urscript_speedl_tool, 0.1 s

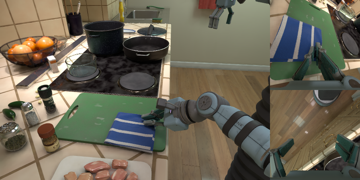R 428 250 954, 0 100 0, -82 0 -58, 120. L 36 424 458, -63 62 47, 21 -45 87, 3. Camera 1376, -1 55 84, 100 2 0

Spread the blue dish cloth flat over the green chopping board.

speedl(in_tool([0.000, 0.000, 0.000, 0.00, 0.00, 0.00]), a=5) # right
rq_move(0) # right
speedl(in_tool([0.026, 0.018, -0.023, 0.00, 0.00, 0.00]), a=5) # left
rq_move(244) # left
